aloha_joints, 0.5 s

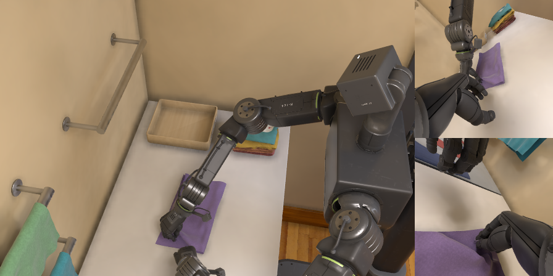R joints 69 8 -108 67 53 -31 39, 553 78 817, 0 0 -100, 72 70 0, 0, tips 12 33 106, 19 41 105, 4 41 107, -11 39 102, -23 40 92. L joints 56 62 -82 104 92 -37 -36, 465 194 883, 2 -4 -100, -41 91 -5, 32, tips 12 -17 104, 17 -61 105, 4 -62 105, -10 -62 102, -23 -63 92. Torso joints 785. Base. Camera 302 765 2121, 13 -65 -75, -98 -20 0
[0.983, 1.075, -1.437, 1.807, 1.607, -0.648, -0.628, 0.40, 0.012, -0.017, 0.104, 0.017, -0.061, 0.105, 0.004, -0.062, 0.105, -0.010, -0.062, 0.102, -0.023, -0.063, 0.092, 1.211, 0.132, -1.879, 1.164, 0.918, -0.541, 0.682, 0.00, 0.012, 0.033, 0.106, 0.019, 0.041, 0.105, 0.004, 0.041, 0.107, -0.011, 0.039, 0.102, -0.023, 0.040, 0.092, 0.785, 0.000, 0.000, 0.000]

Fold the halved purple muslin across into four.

[0.983, 1.075, -1.437, 1.807, 1.607, -0.648, -0.629, 0.40, 0.012, -0.017, 0.104, 0.017, -0.061, 0.105, 0.004, -0.062, 0.105, -0.010, -0.062, 0.102, -0.023, -0.063, 0.092, 1.226, 0.125, -1.878, 1.165, 0.937, -0.558, 0.671, 0.00, 0.015, 0.054, 0.098, 0.017, 0.032, 0.101, 0.004, 0.034, 0.103, -0.011, 0.039, 0.102, -0.023, 0.040, 0.092, 0.785, 0.000, 0.000, 0.000]
